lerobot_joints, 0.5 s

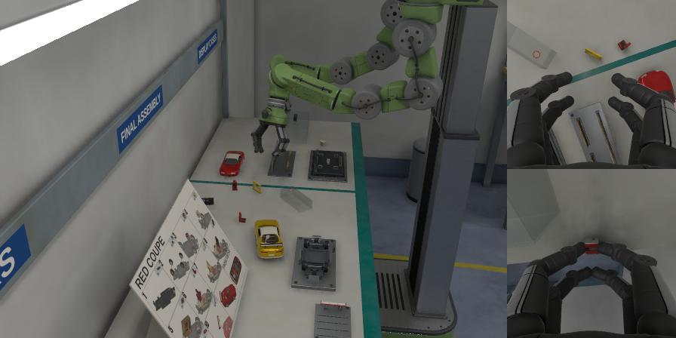R joints 26 16 33 44 23 -108 15, 529 -467 22, -2 -20 -98, 99 -12 0, 12, tips 18 -13 146, 18 15 146, -18 7 142, -18 -7 142. L joints -17 -16 74 47 112 128 -55, 514 159 122, 13 35 -93, 93 -36 -1, 50, tips 18 33 147, 18 -33 147, -18 -33 147, -18 33 147. Torso joints 750. Base. Camera 336 1830 875, 12 -89 -44, -99 -14 0
{"right_j1.pos": 25.7, "right_j2.pos": 15.6, "right_j3.pos": 32.9, "right_j4.pos": 44.4, "right_j5.pos": 23.5, "right_j6.pos": -107.8, "right_j7.pos": 15.4, "right_grip.pos": 9, "right_thumb_x.pos": 18.4, "right_thumb_y.pos": -13.2, "right_thumb_z.pos": 145.8, "right_index_x.pos": 18.4, "right_index_y.pos": 14.6, "right_index_z.pos": 145.5, "right_middle_x.pos": -18.4, "right_middle_y.pos": 6.7, "right_middle_z.pos": 142.5, "right_ring_x.pos": -18.4, "right_ring_y.pos": -6.7, "right_ring_z.pos": 142.5, "left_j1.pos": -17.4, "left_j2.pos": -16.2, "left_j3.pos": 73.8, "left_j4.pos": 46.8, "left_j5.pos": 112.0, "left_j6.pos": 128.0, "left_j7.pos": -54.6, "left_grip.pos": 40, "left_thumb_x.pos": 18.4, "left_thumb_y.pos": 33.1, "left_thumb_z.pos": 146.6, "left_index_x.pos": 18.4, "left_index_y.pos": -32.9, "left_index_z.pos": 146.5, "left_middle_x.pos": -18.4, "left_middle_y.pos": -32.6, "left_middle_z.pos": 146.7, "left_ring_x.pos": -18.4, "left_ring_y.pos": 32.5, "left_ring_z.pos": 146.9, "t1.pos": 750.0, "forward.pos": 0.0, "left.pos": 0.0, "turn_left.pos": 0.0}

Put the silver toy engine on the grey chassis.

{"right_j1.pos": 25.6, "right_j2.pos": 14.0, "right_j3.pos": 36.9, "right_j4.pos": 45.7, "right_j5.pos": 25.9, "right_j6.pos": -112.8, "right_j7.pos": 17.4, "right_grip.pos": 0, "right_thumb_x.pos": 18.4, "right_thumb_y.pos": -3.7, "right_thumb_z.pos": 142.7, "right_index_x.pos": 18.4, "right_index_y.pos": 1.6, "right_index_z.pos": 140.5, "right_middle_x.pos": -18.4, "right_middle_y.pos": 1.7, "right_middle_z.pos": 141.2, "right_ring_x.pos": -18.4, "right_ring_y.pos": -1.6, "right_ring_z.pos": 141.2, "left_j1.pos": -17.4, "left_j2.pos": -16.2, "left_j3.pos": 73.9, "left_j4.pos": 46.8, "left_j5.pos": 112.0, "left_j6.pos": 128.0, "left_j7.pos": -54.6, "left_grip.pos": 40, "left_thumb_x.pos": 18.4, "left_thumb_y.pos": 32.7, "left_thumb_z.pos": 146.6, "left_index_x.pos": 18.4, "left_index_y.pos": -33.1, "left_index_z.pos": 146.5, "left_middle_x.pos": -18.4, "left_middle_y.pos": -32.8, "left_middle_z.pos": 146.7, "left_ring_x.pos": -18.4, "left_ring_y.pos": 32.5, "left_ring_z.pos": 146.8, "t1.pos": 750.1, "forward.pos": 0.0, "left.pos": 0.0, "turn_left.pos": 0.0}
